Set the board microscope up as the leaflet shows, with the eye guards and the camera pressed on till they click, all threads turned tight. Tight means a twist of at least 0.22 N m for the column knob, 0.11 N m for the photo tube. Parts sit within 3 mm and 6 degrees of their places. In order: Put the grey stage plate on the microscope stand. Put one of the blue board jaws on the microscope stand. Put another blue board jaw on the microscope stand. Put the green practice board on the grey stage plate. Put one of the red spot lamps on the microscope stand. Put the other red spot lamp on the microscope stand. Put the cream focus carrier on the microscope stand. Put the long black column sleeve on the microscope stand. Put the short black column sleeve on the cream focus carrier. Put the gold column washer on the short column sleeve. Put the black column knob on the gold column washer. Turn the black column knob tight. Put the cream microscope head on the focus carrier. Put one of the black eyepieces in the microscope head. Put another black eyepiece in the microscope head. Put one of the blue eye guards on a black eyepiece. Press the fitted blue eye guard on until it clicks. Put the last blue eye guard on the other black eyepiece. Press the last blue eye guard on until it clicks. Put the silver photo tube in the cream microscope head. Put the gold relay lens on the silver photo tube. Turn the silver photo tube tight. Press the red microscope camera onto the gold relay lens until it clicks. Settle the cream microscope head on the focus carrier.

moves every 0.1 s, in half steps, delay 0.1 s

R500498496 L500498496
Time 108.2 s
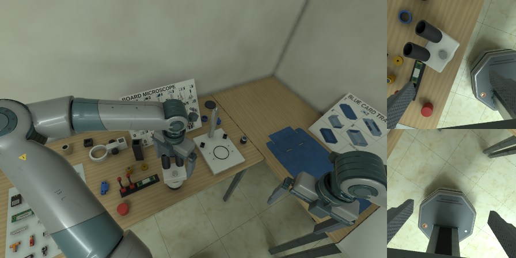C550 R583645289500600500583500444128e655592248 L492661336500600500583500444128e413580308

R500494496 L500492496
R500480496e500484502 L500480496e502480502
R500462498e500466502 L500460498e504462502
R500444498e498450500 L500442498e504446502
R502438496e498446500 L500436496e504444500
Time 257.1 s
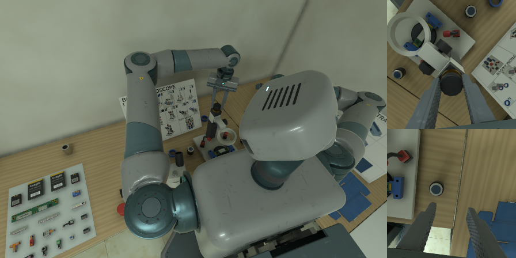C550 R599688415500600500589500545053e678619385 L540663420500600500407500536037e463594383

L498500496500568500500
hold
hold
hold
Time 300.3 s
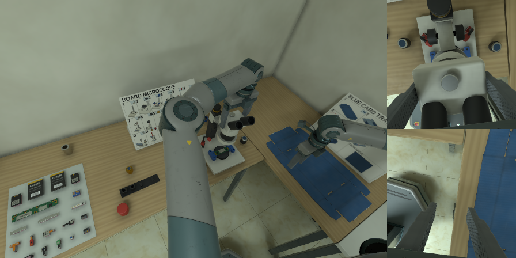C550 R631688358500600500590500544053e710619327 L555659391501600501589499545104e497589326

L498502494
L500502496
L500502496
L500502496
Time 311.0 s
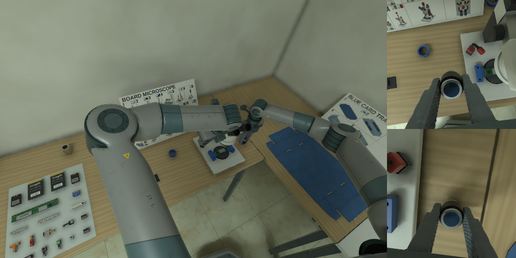C550 R589722413500600500590501544037e653637358 L527664368482591537590500545037e463580312

L609400449526500513500e605420521
L615400463526500513500e621422520
L613406479524500513500e629432518
L606416491522500511500e622444512
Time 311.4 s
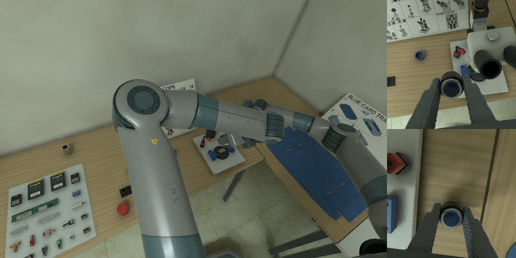C550 R589722413499600500590501544037e652637358 L543650362476584549589500545037e477569314

L584438501518500507500e600462507
L560462508512500506500
L531494519508500504500
L511518530
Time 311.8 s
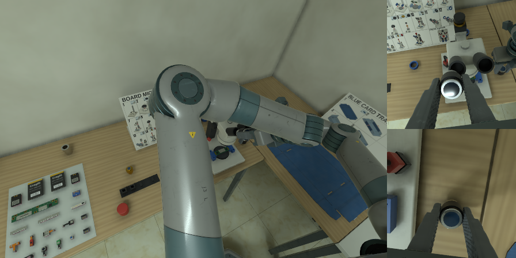C550 R589722413499600500590501544037e652637358 L558640363471577557589500545037e497561316

L497532532
L493530528502500500500
L492520516
hold
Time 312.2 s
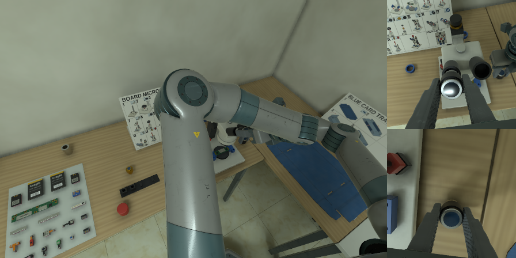C550 R589722413500600500590501544037e652637358 L558645368471577557589500545037e498564318

hold
hold
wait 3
L496498498
L496500498
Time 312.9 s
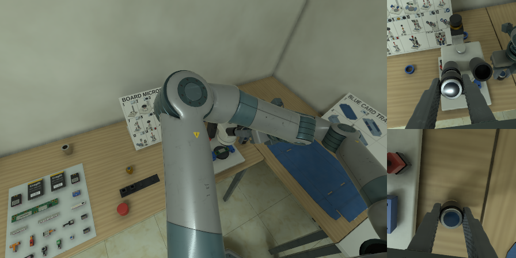C550 R589722413499600500590501544037e652637358 L557646369471576557589500545037e498566318

L494504500
L494506502
L494508504
L496508506
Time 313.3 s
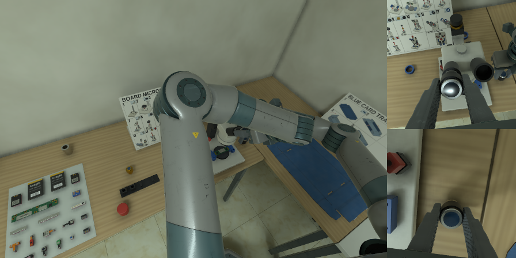C550 R589722413499600500590501544037e652637358 L557647369471576557589500545037e497566319

L496508506
L494508504
L494508504
L494508504
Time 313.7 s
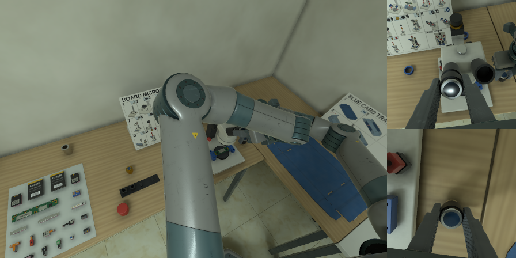C550 R589722413499600500590501544037e652637358 L556648371471576557589500545037e497568319

L494508504
L494508504
L494506504
L496504504
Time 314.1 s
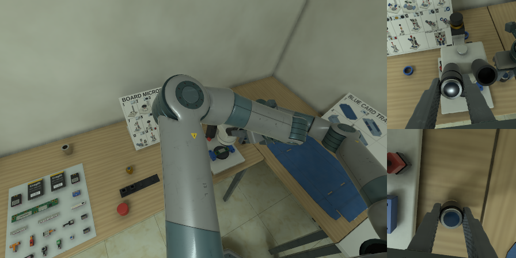C550 R589722413499600500590501544037e652637358 L555650372471577557589500545037e497569320

hold
hold
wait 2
L498500498502500500514
hold
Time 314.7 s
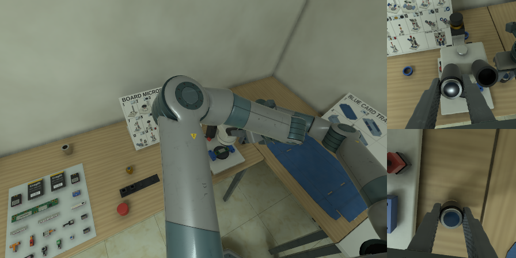C550 R589722413499600500590501544037e652637358 L555651372471577557589500545037e496570320

hold
hold
hold
hold
R498478496 L504484486
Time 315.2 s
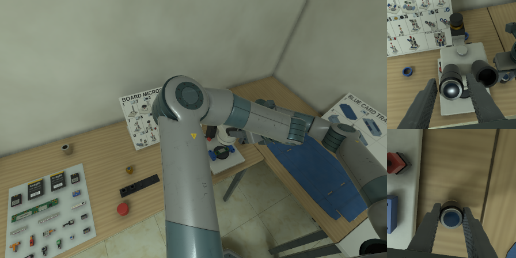C550 R589722413499600500590501544037e652637358 L555651373471576558589500545051e496570320

R498456496502500500500 L511466472
R498422496506500502500 L521440453e510460484
R502396494510500504500 L526420437498502498500e511444476
R504380490514500508500 L526412431496500498500e507438470
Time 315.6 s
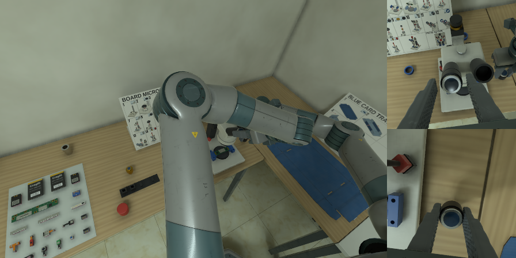C550 R589714413499600502590500544037e654635358 L557645368471576558589500545051e497567319

R505380482518500509500 L520416435492500496500
R511396466520500509500 L505436454492500496500
R515410452520500509500 L485458474492500496509
R516412429522498511500 L460486499492500496500
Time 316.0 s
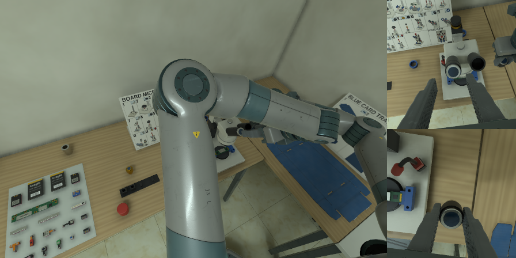C550 R590695409494599513590500544037e665626357 L561632358473579555590500545051e498557314

R515400415524498513500 L437506518490500494500
R509388404526498513500 L411526535486500492500
R499382402526500513500 L391542545482500491500
R483378402528500513500 L377554552480500491500
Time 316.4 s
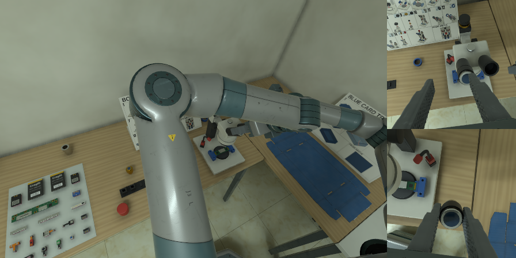C550 R593678396486595528590500544037e680620350 L550633362476583550590500545060e487559312

R471376407528498515500 L372564554480500491500e388570485
R457376411528498515500 L375572552480500491500e399570483
R448378418528498515500 L379578550480502489500e409574483
R438386426526500513500 L383584548480502489500
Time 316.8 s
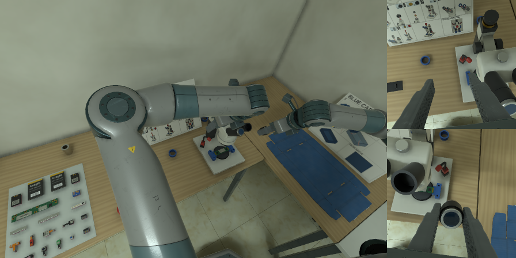C550 R588658380478587544589500545037e686613347 L529645372481590539590500544060e467570310

R434398438522500511500 L383588548480500489500
R439422456518500509500 L385594547480500491500
R449450474512498508500 L389596547482500491500
R458484497508498506500 L395600543482500491500
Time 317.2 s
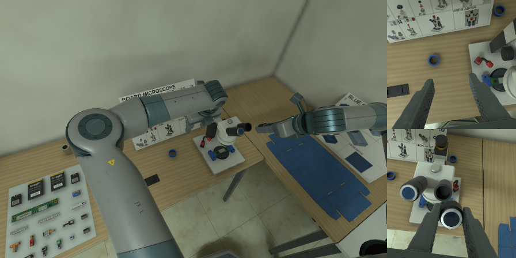C550 R578642371473579555590500545037e678605352 L509660381487596526590500544060e455584307

R464512515506498504500 L403598541482500491500e482576505
R473528523504500502500 L417592535484500492500e492566506
R481530523 L433586528486500492500e502562512
R490520514 L453594517486500492500e513570520
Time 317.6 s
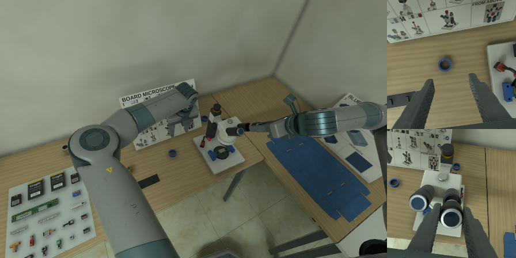C550 R571644374471577557589500545037e672607355 L492679388493599514590500544060e450599308

L466612509484500492500e521576521
L480632503484502492500
R500498498 L488640500484502492500
L494632498488500494500
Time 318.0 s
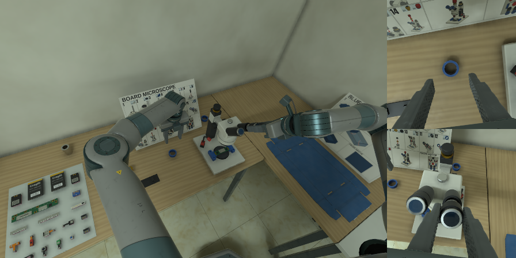C550 R571645375471576558589500545037e671608355 L487697390498600505590500543060e452609310

L496612498492500496500
L500584496
L500558496e520536509
L500530496
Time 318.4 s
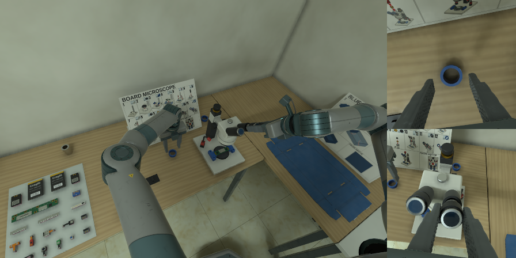C550 R571646375471576558589500545037e671608355 L487716390500600500590500543060e457623313

L500512498
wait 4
R500498498
R500500500
R500500502
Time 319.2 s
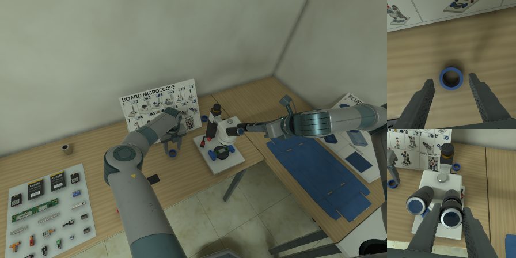C550 R571646375471576558589500545037e671608355 L487719390500600500590500543060e458624313

hold
R498500502
R496504502
R496506504
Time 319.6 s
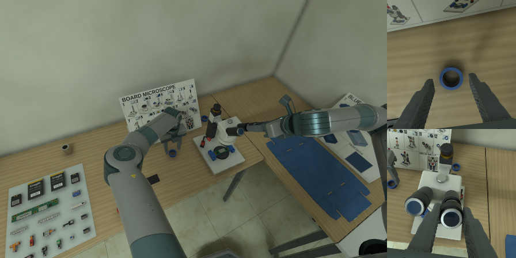C550 R571646376471576558589500545037e672609355 L487719390500600500590500543060e458624313

R496508504
R496508504
R496508504
R496508504
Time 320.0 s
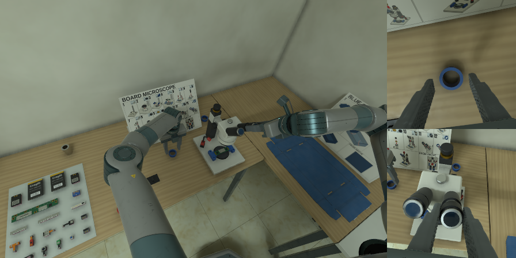C550 R570648377471576558589500545037e671610355 L487719390500600500590500543060e458624313

R496508504
R496508504
R496508504
R496508504
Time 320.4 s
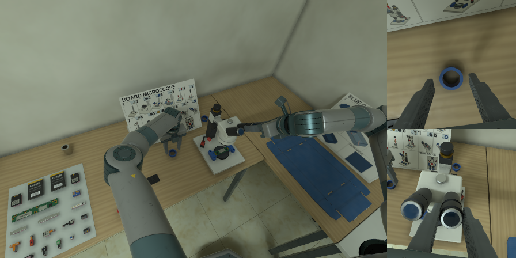C550 R570650378471576558589500545037e671611355 L487719390500600500590500543060e458624313

R496508504
R496504502
hold
hold
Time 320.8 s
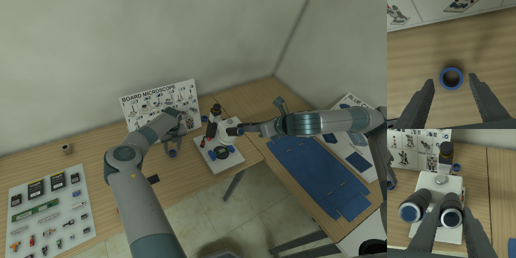C550 R569651379471576558589500545037e671612355 L487719390500600500590500543060e458624313

hold
R500498498500500500513 L500518496
L500536496
L500546496
L500538498
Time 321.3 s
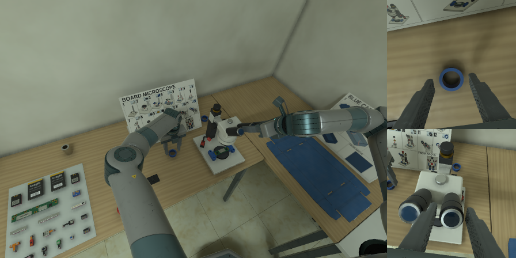C550 R569651379471576558589500545050e671612355 L487721390500600500590500543060e459626313

L500524498
hold
hold
hold
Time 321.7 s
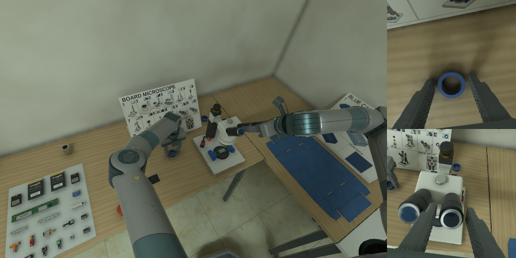C550 R569651380471576558589500545050e671612355 L487727390500600500590500543060e460629313

L500498496500500500460
L500498496500500500460
L500498496500500500460
L500498498500500500490
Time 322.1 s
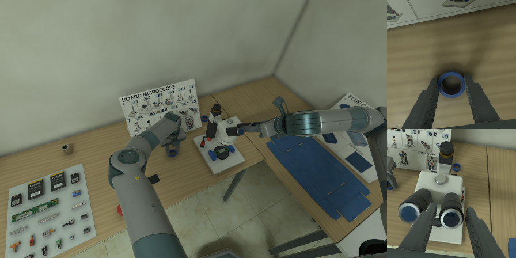C550 R569651380471576558589500545050e671612355 L487727390500600500590500543043e460630313

L500498498500500500490
L500498498500500500490
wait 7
R502498496
hold
hold
hold
R504484488 L500480496
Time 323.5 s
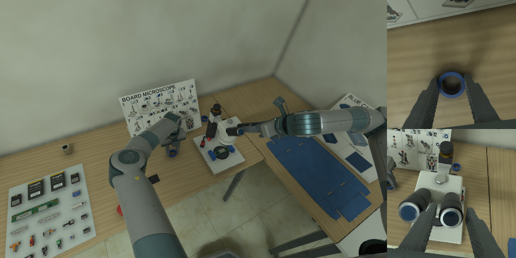C550 R569651379471576558589500545050e671612355 L487727390500600500590500543043e460630313

R509470478 L500458496
R515456470498500500500 L500422498502500502500
R519450473494500496500 L500394498504500504500e482434497
R526446493476500487500 L504368496508504508500e476416493
